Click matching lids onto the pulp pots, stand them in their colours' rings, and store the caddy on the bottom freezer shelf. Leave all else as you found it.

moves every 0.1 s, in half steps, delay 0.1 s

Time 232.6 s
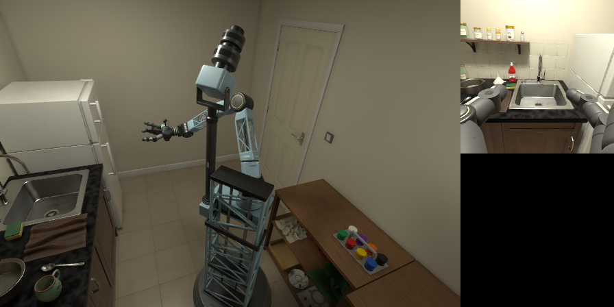C533 R372691576406503465465500594093t500440676i530622659m500557678r470625657e527622569

R501498497 B500500577
B500500578
B500500577
B500500575
B500500571
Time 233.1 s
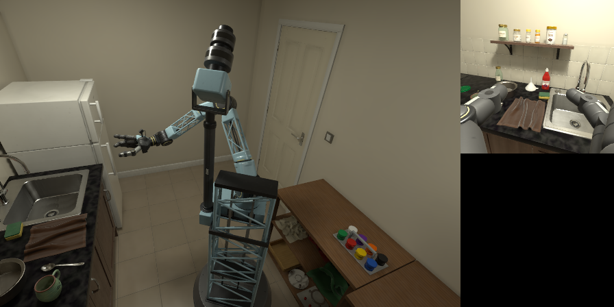C533 R352691525420503441441500580093t500440676i530622659m500557678r470625657e502622562

B500500567
R501500502 B500500560
B500500553
R502500504 B499500545
B499500536
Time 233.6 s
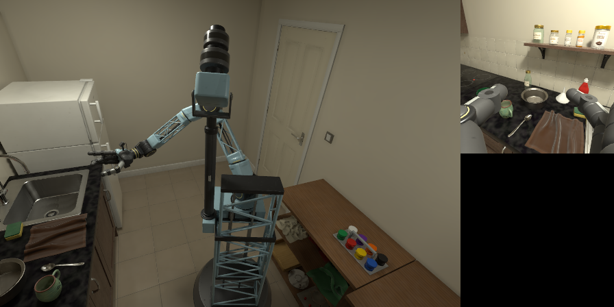C533 R346691480436503424424500564093t500440676i530622659m500557678r470625657e484622551

B500500526
R502498504 B500500515
R501498506 B501500506
B503500500
B507500499
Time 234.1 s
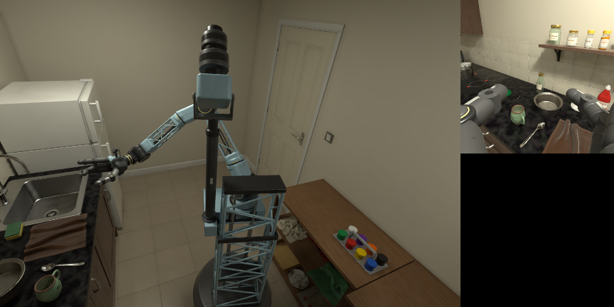C533 R347691464442503418418500558093t500440676i530622659m500557678r470625657e478622546

B511500499
B516500500
B521500500
R501500502 B526500500
B530500499
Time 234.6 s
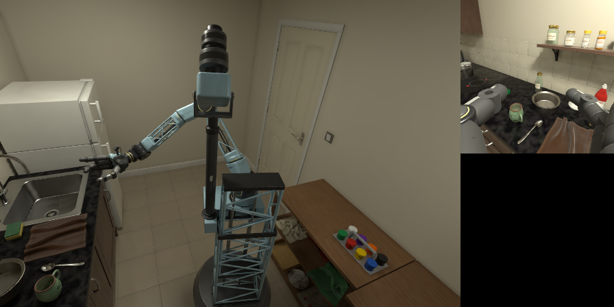C533 R346691470442503418418500558093t500440676i530622659m500557678r470625657e477622552

B534500499
B538500500
B542500500
B545500500
B549500500
